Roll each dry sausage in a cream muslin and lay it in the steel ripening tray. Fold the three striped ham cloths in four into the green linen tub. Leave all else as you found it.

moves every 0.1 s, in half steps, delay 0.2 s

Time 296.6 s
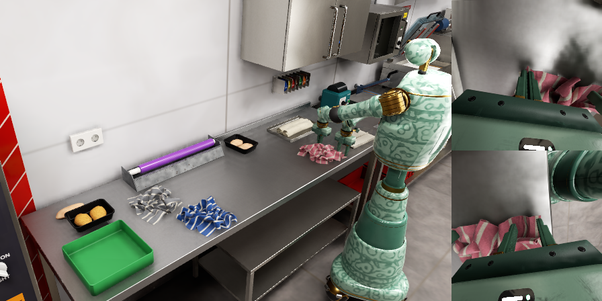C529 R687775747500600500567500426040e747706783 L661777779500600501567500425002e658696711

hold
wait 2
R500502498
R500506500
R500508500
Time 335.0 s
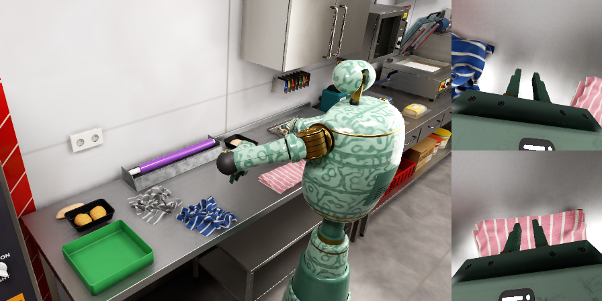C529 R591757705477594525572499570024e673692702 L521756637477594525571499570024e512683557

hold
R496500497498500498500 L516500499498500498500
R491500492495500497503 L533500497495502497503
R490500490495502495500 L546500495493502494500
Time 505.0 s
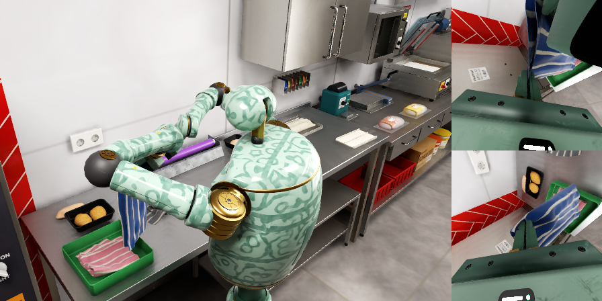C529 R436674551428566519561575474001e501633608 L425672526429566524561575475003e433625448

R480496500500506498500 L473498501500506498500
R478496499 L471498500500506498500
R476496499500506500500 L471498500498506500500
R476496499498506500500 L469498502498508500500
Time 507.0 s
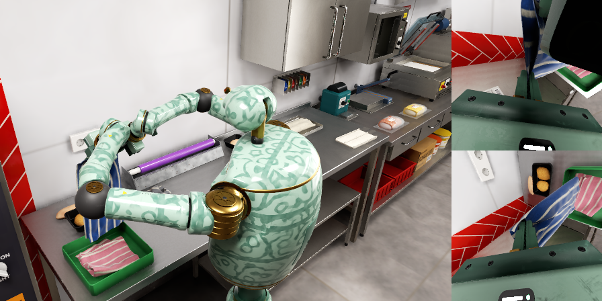C529 R407669550436570531555570455001e487633590 L390669529440571537555570455003e429641437

R472494498498508500500 L466496505498508500500
R472494496498506500500 L466494505500508498500
R474494499498506500500 L467492503500506500500
R475494501498508500500 L471494504498506500500
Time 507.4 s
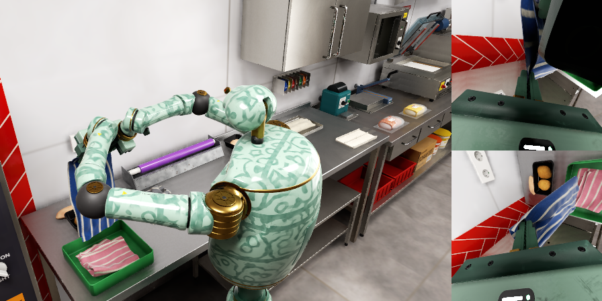C529 R401668550438571533554569451001e484634584 L384668531443572539553569451003e429642439

R476496499498506500500 L473494504498506500500
R478496499498506502500 L474496505500506500500
R480496500498506502500 L475496503500506500500
R482494500 L477496503498506500500
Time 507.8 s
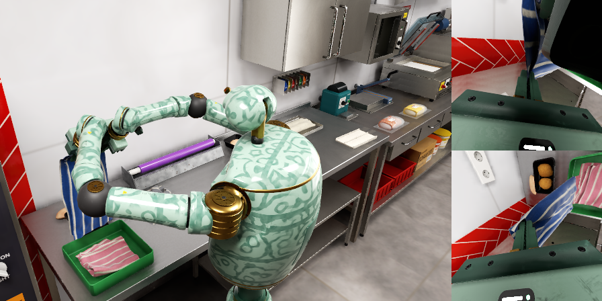C529 R395668550441573535552567447001e481634579 L376667532446573541551568447003e429643441

R484496501500504500500 L481494502
L489496502500502500500
R498498500
hold
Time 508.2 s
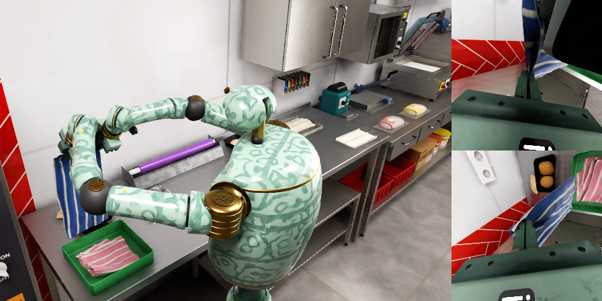C529 R391667550442573536550567445001e480635574 L371667532448574542550567445003e429643444

hold
hold
hold
hold
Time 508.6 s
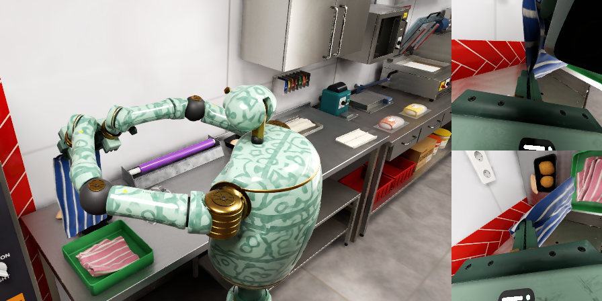C529 R391667550442573536550567445001e479635573 L371667532448574543550567445003e429643444

hold
hold
hold
hold
R502502500 L502502500
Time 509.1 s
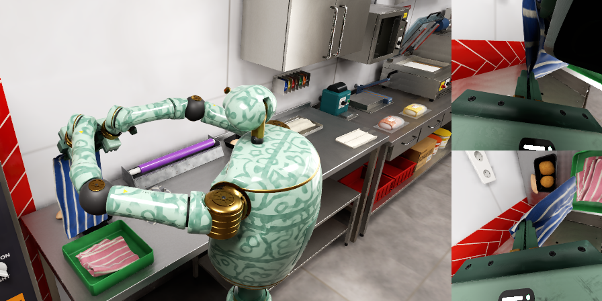C529 R391667550442573536550567445001e479635574 L371667532448574543550567445003e429643444

R500516500e496532501 L502514500e497530504
R500534500e492560500 L502532500e497556505
R500550500e491578502 L500550500e494574507
R500556500e491580502 L498556500e495576505
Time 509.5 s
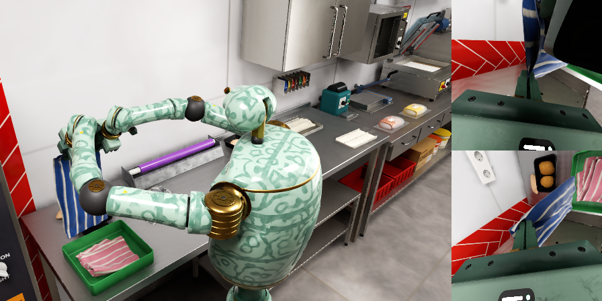C529 R391668550442573536550567445001e479637574 L371668532448574543550567445003e428645444

R500556500e491576502 L500556500e495574505
R502546500498500500500e494564501 L502546500e495560505
R502538498e494560501 L502538500e495554505
R504534499e492560498 L504534499e495556505
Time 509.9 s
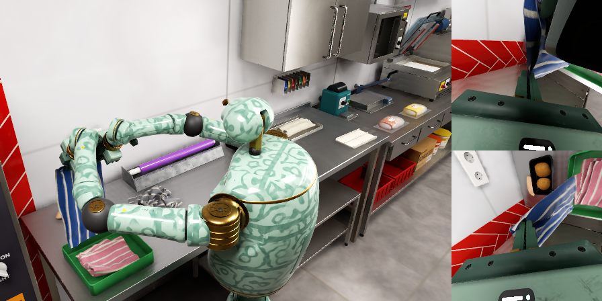C529 R390680550442573536550567445001e477654574 L371680532448574542550567445003e427661445

R502524498e493552496 L502524498e494546507
Re495530495 Le497522505
hold
hold
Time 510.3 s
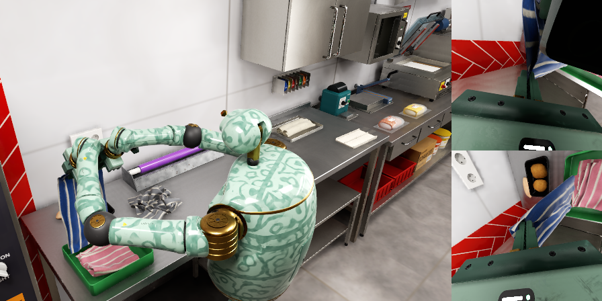C529 R391687550442573536550566445001e476666575 L371687532448574542550567445003e426672446

hold
hold
L500500500
hold
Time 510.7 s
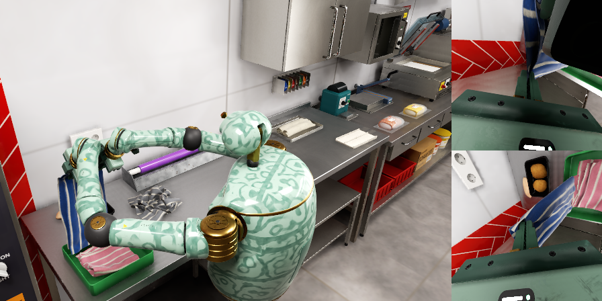C529 R391687550442573536550567445001e476667574 L371686532448574543550567445003e426672447

R502498500
hold
hold
hold
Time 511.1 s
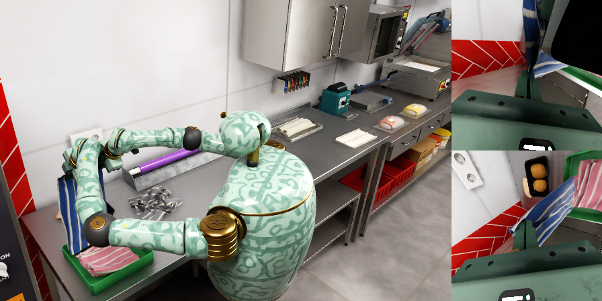C529 R391687550442573536550567445001e476667574 L371687532448574543550567445003e426672446

hold
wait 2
R503504507 L503506507
R501508513500502500500 L501512513498500500500
R503512517 L503516517
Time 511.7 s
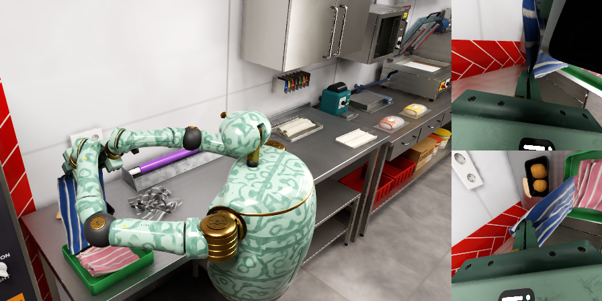C529 R391687550442573536550567445001e476667574 L371687532448574543550567445003e426672446

R503512515 L503514515498502500500
R504514511 L504516511
R505514507498500500500 L505516507498500498500
R506516501498500498500 L505518503
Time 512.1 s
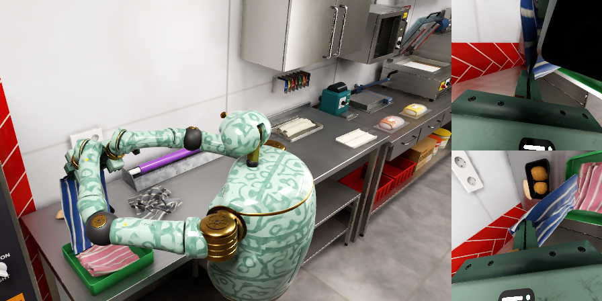C529 R391689553442573536550567444001e477668577 L372690535448575542550566444003e427673449

R507516497498500498500 L506518499498500498500
R510518492498502498500 L510520492
R513518488496502497500 L513520486496500497500
R516520483496500497500 L516520483
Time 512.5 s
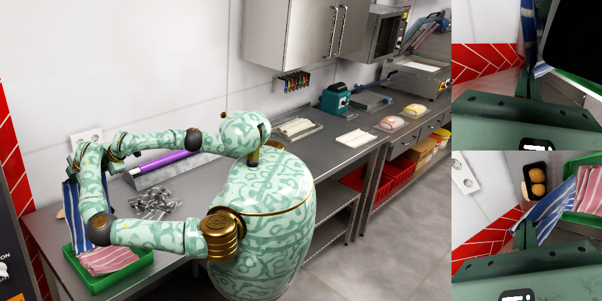C529 R392693553443574535551565444001e477670578 L372694536449576541551565443003e427675450

R516522483496500497500 L516520481496500497500
R516522483496500497500 L516520481496500497500
R516520483495500497500 L516520481495500495500
R518520483495500495500 L516520483495500495500
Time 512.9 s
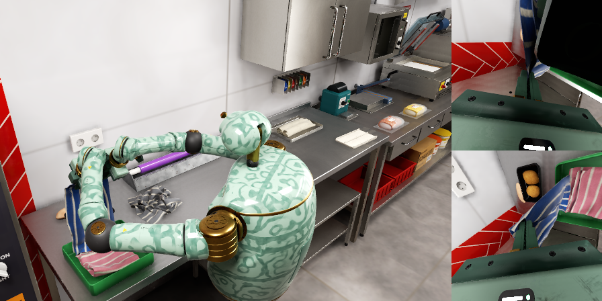C529 R395697550445576534552563442001e477672578 L375698532451577539552563442003e427677446

R518520483495500495500 L518520483495500495500
R518520481495500495500 L518522481495500497500
R519520479495500497500 L518522481495500497500
R519520479495500495500 L519522479495500495500
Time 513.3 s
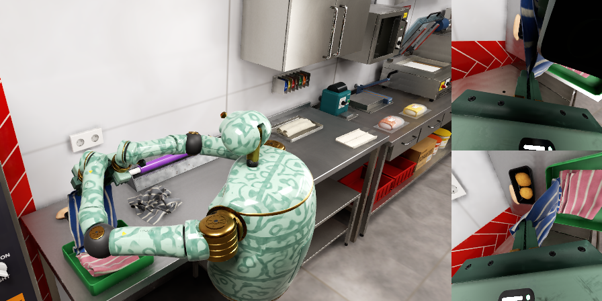C529 R398702547447579531554559440001e477675579 L379703529453580537554559440003e427679443

R518520481495500495500 L519520479495500495500
R519520479495500495500 L518520481495500495500
R519522479495500495500 L518520481495500495500
R519522479495500495500 L519520479495500495500
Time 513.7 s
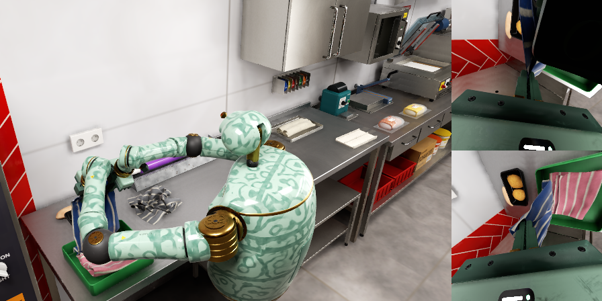C529 R401706543449581528555556438001e477677578 L382707525455582534555556438003e427680439

R518520481495500495500 L519522479495500495500
R520520482495500495500 L519522479493500494500
R521522480495500495500 L518520481493500494500
R518520481495502497500 L518520481495500495500
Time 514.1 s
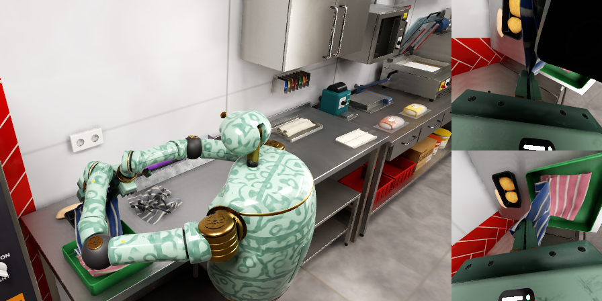C529 R405711538452584525557551436001e477679578 L386712521458585531558551436003e427682436

R518520481495500497500 L518520481495500495500
R518520481493500494500 L519520479495500495500
R518520481493500494500 L518520481495500495500
R518520481495500495500 L518520481495502495500
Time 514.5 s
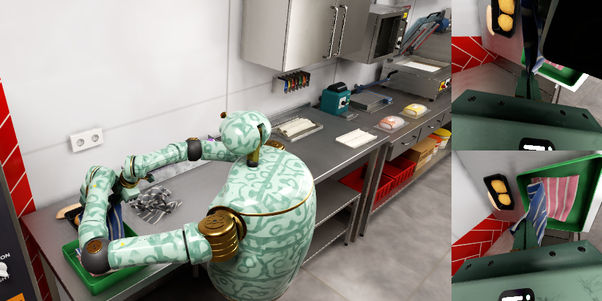C529 R409715534455586522559548434001e477681578 L389716517461588527559547434003e427683433

R518520481495500495500 L518520481495500495500
R518520481495500495500 L518518481495500497500
R518520481495500495500 L518518481495500497500
R516518481495500495500 L516518483495500495500
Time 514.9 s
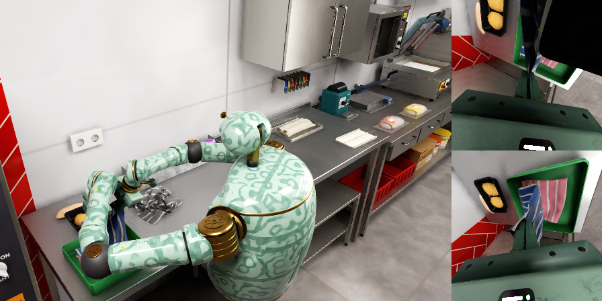C529 R412720531458589519560543433001e477683577 L393721513464590525561542433003e428684430

R516518483 L516518483495500495500
R516518483496500497500 L515518485495500495500
R515518485495500497500 L515516485
R515516485495500495500 L513516484496500497500
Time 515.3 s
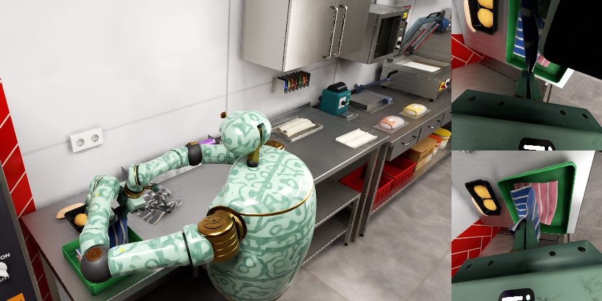C529 R415724527460590516561539431001e477685577 L396724509467592521562538431003e429684427

R515516487 L513516484495500497500
R513514484496500497500 L513514484495500495500
R513514486496500497500 L513514486
R513514488496500497500 L513512488496500497500
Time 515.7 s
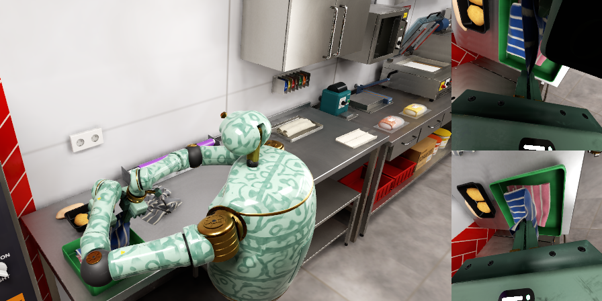C529 R418728524463592514562536430001e478687576 L399728506469593519562535430003e429685425

R513514488496500497500 L513512488496500497500
R511512488496500497500 L513512488496500497500
R510510490496500497500 L510510490
R508506493 L506506493498500498500
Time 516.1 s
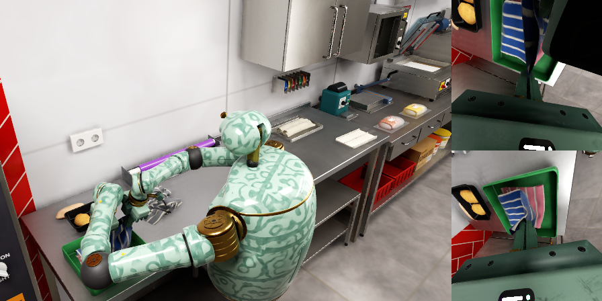C529 R420730522464593512563533430001e478689576 L401730504471594517563532429003e430686424

R502502498
hold
hold
L502498500
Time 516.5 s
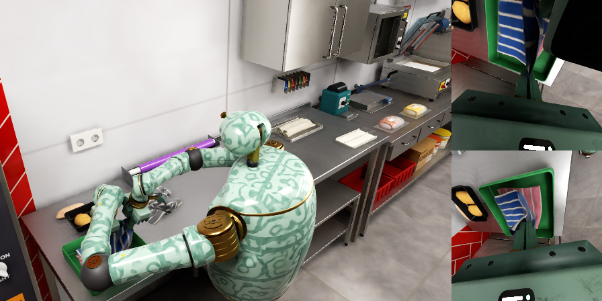C529 R422732520465593510563531429001e478690575 L402732502472595516564530429003e430686422

hold
R502500498 L502500498
R505502495 L503502495
R506506489498500498500 L506506489498500500500
R509510486 L509508486
R509512486496500497500 L510512484498500500500
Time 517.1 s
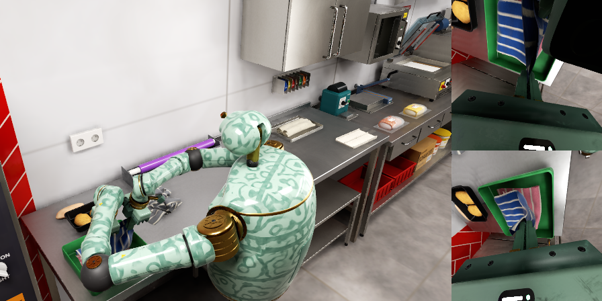C529 R422732519465593510563531429001e478690575 L403732502472595516564530429003e430687422

R509514486 L507514485498500500500
R509516486496500497500 L509514488
R509516488496500497500 L508516489496500497500
R508516489496500497500 L508518489
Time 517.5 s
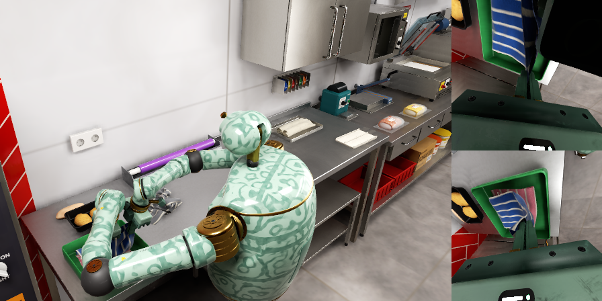C529 R423735517467594509564529429001e478692574 L404735499473595515564529429003e431687420

R508518493496500497500 L508518493496500497500
R507518495496500497500 L506518493496500497500
R505516497496500497500 L505516497496500497500
R505514497 L503514496
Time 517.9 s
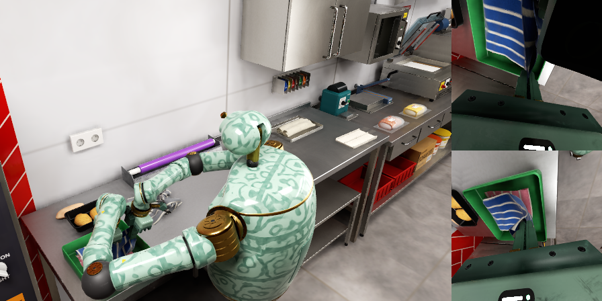C529 R425739514469595506565526428001e478694573 L406739497474596512564526428003e432689419

hold
L502502498
hold
hold
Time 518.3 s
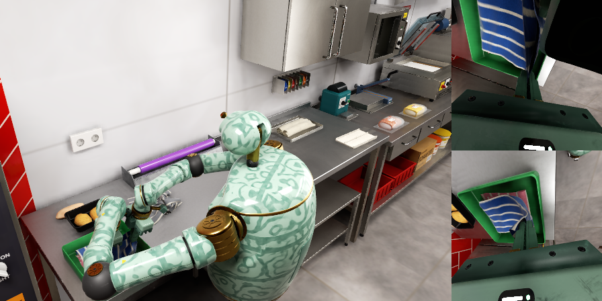C529 R426741514470595505565524428001e479696573 L406741496475596511564525428003e432690419

hold
R495496503 L495496503
R490494508 L490492508
R487492512 L487490512
R487492514 L487492514
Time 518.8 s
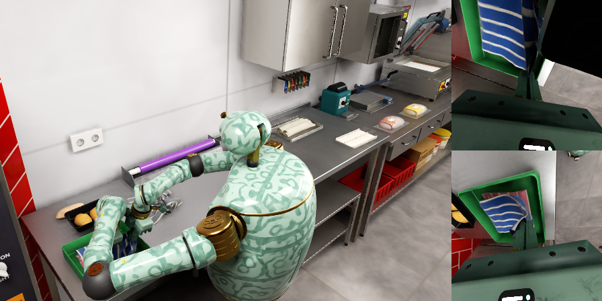C529 R425741514470595505565524428001e479696573 L405741497475596511564525428003e432690419

R487492512 L487492514502500500500
R487494512502500502500 L487494514
R485496513 L485494513
R485496515 L485496515
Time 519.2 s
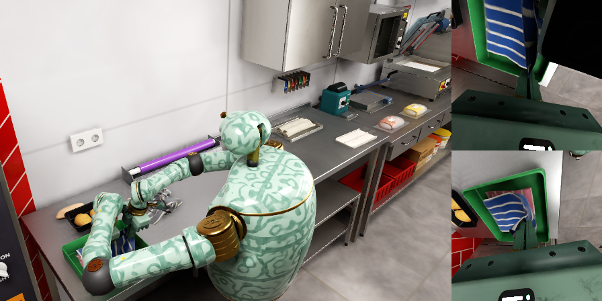C529 R422739517470595505565524428001e479695573 L403740500475596512564525428003e431689422

R484498517 L482498517
R482500519 L482500517502500500500
R482502519502500500500 L482500517
R482502519 L482502517502500502500
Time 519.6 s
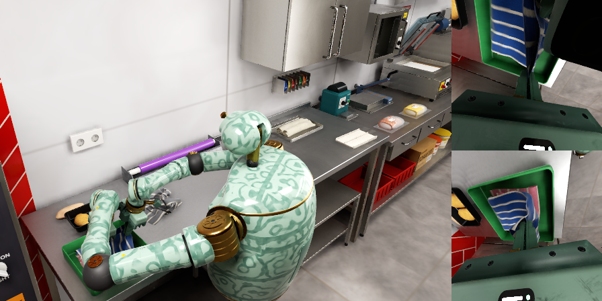C529 R419739520469595506565525428001e479695574 L399739503476596512564525428003e430689425

R482504519502500502500 L482504519
R482506519 L482506519
R481506521 L480506518
R482506519 L479506520502500502500
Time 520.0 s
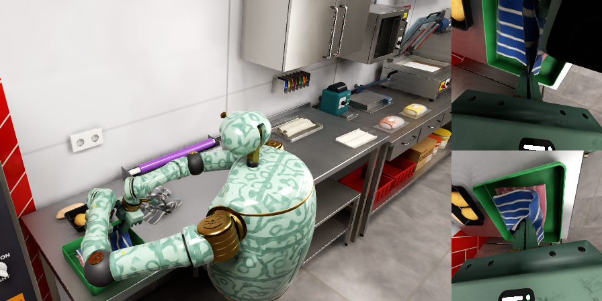C529 R414740524468595507564527428001e479695574 L395740507475596513564526428003e429690429

R482508519 L482506519
R482508519 L482508519
R482510517 L482510517
R482512517 L482512519
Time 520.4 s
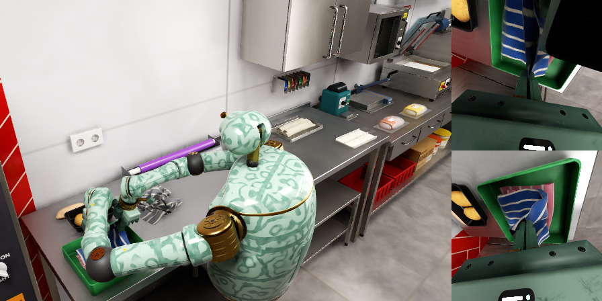C529 R410742528468595507564527428001e479695575 L391742511474596513564527428003e429691434

R482516517 L482514517
R482516517 L482516517
R484516517 L484516517
R484516517 L484516517
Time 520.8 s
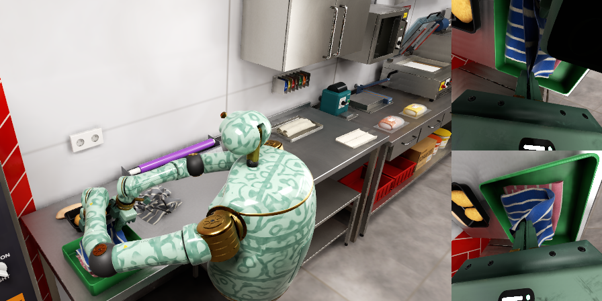C529 R406745532468595507564527428001e479696574 L387745514474596513564527428003e429693439

R487518516 L485518515
R487520514 L485518513
R487520514502502500500 L487518516
R487518514 L487518516
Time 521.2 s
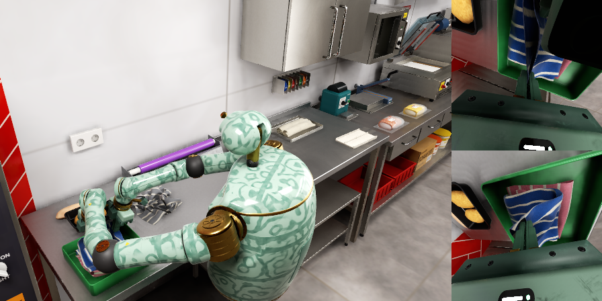C529 R403748535468595507564527428001e479697573 L383749518475596513564527428003e429694445

R489518514500502502500 L487518514500502500500
R489518514 L487518514
R489520512500502500500 L489520514502502502500
R490520510 L489520512502502502500
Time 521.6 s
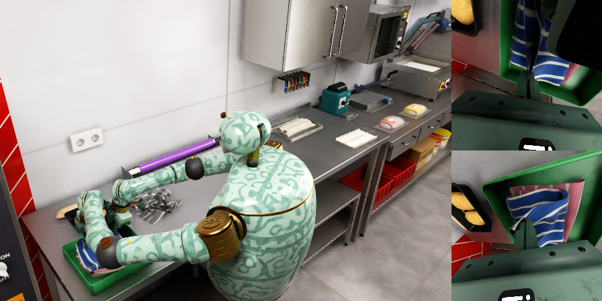C529 R400753538468594508563527428001e479699571 L380753521475596513564527428003e430696450

R492520509500502500500 L490520508
R494520509 L490518508500502500500
R494518507500502500500 L492518511
R494518507500502500500 L494518509500502500500
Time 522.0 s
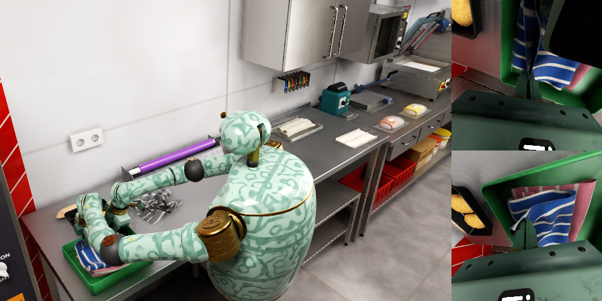C529 R398757540468594508563527427001e479700569 L378757523475596514563527427003e431698454

R495518505500502500500 L494518507500502502500
R497518504500502500500 L495518505500502502500
R497518504 L495518505
R499518506500502500500 L497516505500502500500
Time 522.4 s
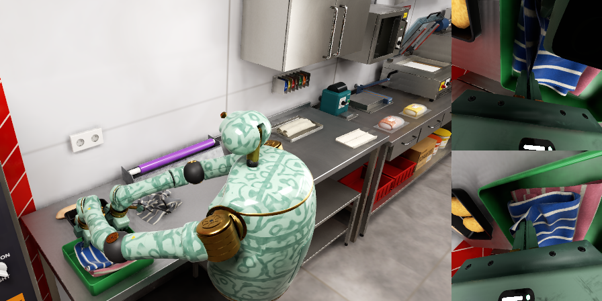C529 R397761542469595508562527426001e479701567 L376761525475596514561527426003e433699458

R499516504 L497516504
R500514502500502500500 L497514504
R500508500
hold
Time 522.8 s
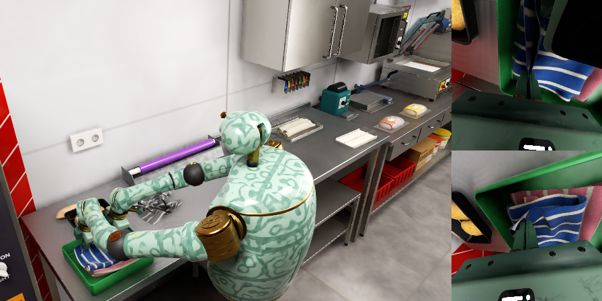C529 R396765543469595509561527426001e479702565 L376765526475596514561527425003e434700462

hold
R502504498500502502500 L504504499
R505508497 L505508497502502502500
R505508495 L505508495
R505504495500500500513 L505504495500500500511
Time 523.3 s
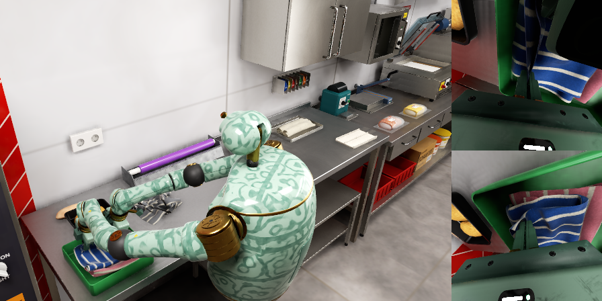C529 R396766543468594509560527425001e480702565 L376766526475596514561527425003e434700462

R503502496
L502502500
R500500500
R500498500500500500512 L500500500500500500512
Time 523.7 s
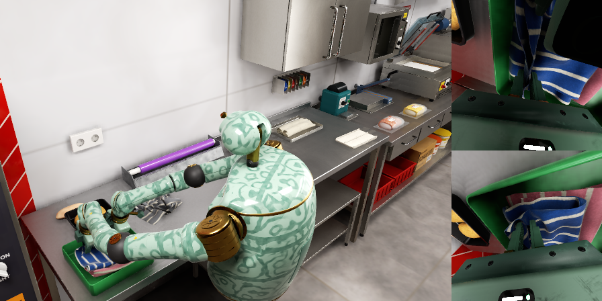C529 R397767542468594509560528425014e480703565 L376767525474595515560528425014e434701461

R500498502 L500496502
R497496504500500500512 L497496504500500500512
R497496505 L497496505
R497496505500500500510 L495496505500500500510
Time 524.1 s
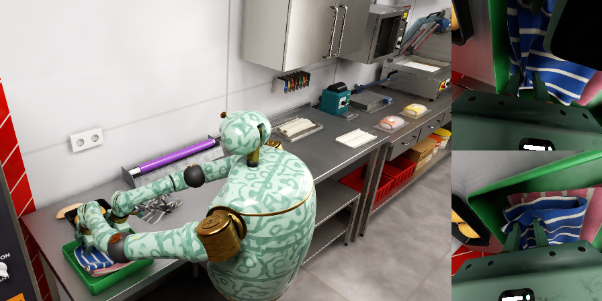C529 R397767542468594509560528425026e480703564 L376767526474596515560528425026e434701461

R495496505 L495494505
R495494505 L497494505
R497492504 L497490505
R499488504 L499486504
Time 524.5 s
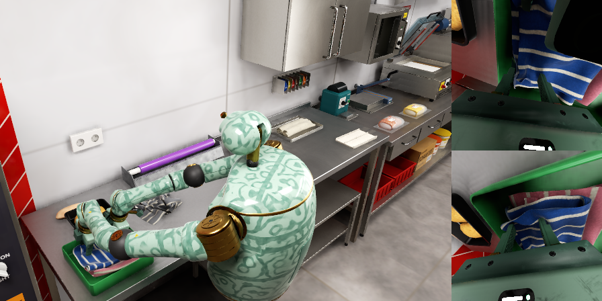C529 R396767543468594509560527425048e480703564 L375767527475596515560528425048e435701464

R500482502 L500482502
R500476502 L500478500500500500503
R500472502 L500472500
R500468502 L500468500
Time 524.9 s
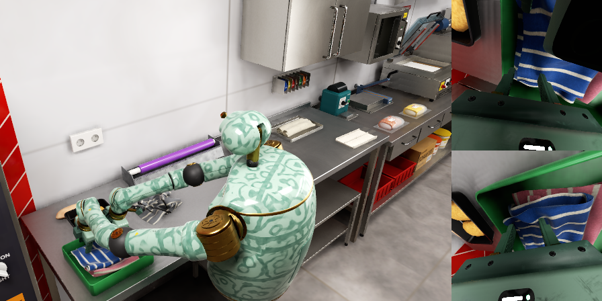C529 R395765544468594509560527425048e479702565 L375765528475596515560528425048e434699464

R502462502502498498500 L500462500500498500500
R504456503503496496500 L500456498500496500500
R509452504501496496500 L504452493498496498500
R516448503499498494500 L510448490496496497497
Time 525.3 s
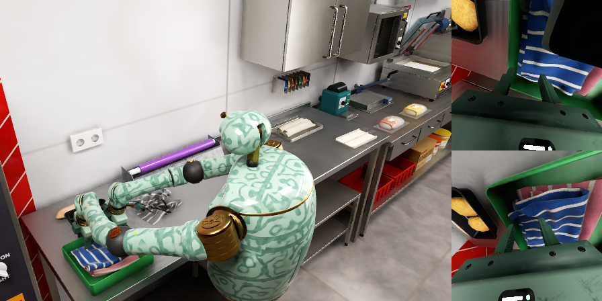C529 R395758544468594509560528425048e479699567 L374758528474596515560528425051e433697463

R526444501500498490500 L519444490497496493500
R539444500501498488497 L530442486496496491500
R551444500499498485500 L540444484494498489500
R561446501495500483497 L550446486493500486496
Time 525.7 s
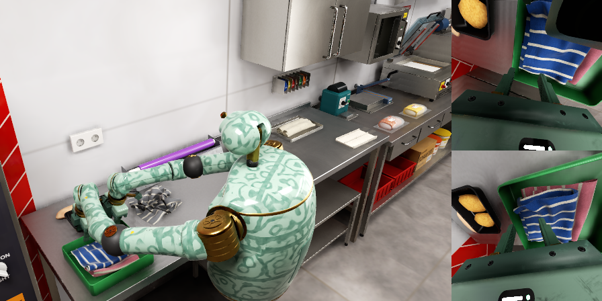C529 R398748545472596509563525427048e478696571 L376748526476596513563526427048e431693459

R569450502496502481500e507476542 L555450491491500486500e492466488
R569456504495502483500e507472542 L559456494491502486500
R562464505495502485500 L554464497493502486500
R554472505497502487500 L547472498495500487500
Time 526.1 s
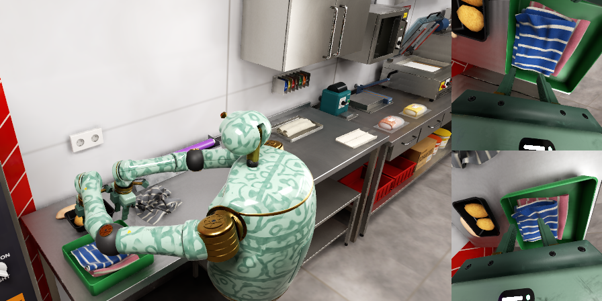C529 R410736545482598507566517426044e480692579 L385736523484598508566517427044e429688455

R542482505498500491500 L537480500
R528490504 L526490501
R516496501 L514494501
hold
